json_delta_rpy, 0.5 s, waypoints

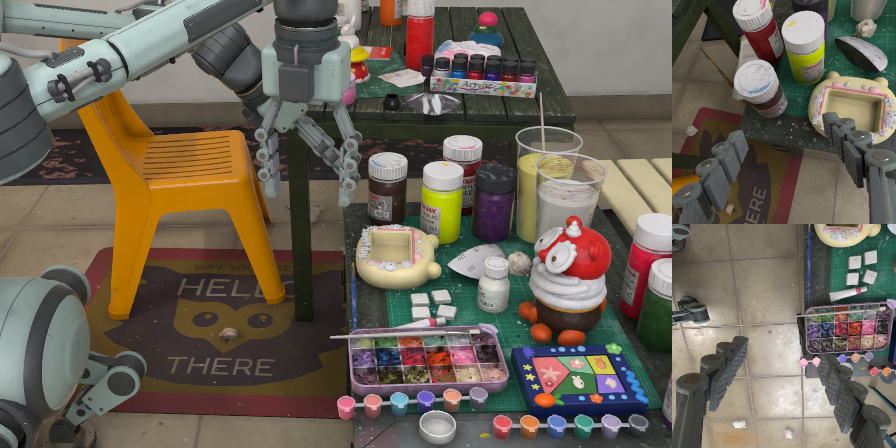R 633 -119 237, -1 0 -100, 96 -27 -1, 73. L 663 146 152, 59 28 -76, 36 -93 -7, 78. Camera 658 -894 631, 0 87 -50, 100 -1 -1

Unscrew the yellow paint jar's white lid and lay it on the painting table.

{"right": {"position": {"x": 62.2, "y": 13.0, "z": 4.0}, "rotation": {"roll": 0.0, "pitch": -0.8, "yaw": -61.8}}, "left": {"position": {"x": 79.6, "y": -36.3, "z": -15.0}, "rotation": {"roll": 3.6, "pitch": -18.3, "yaw": 8.5}, "grip": 0.62}}
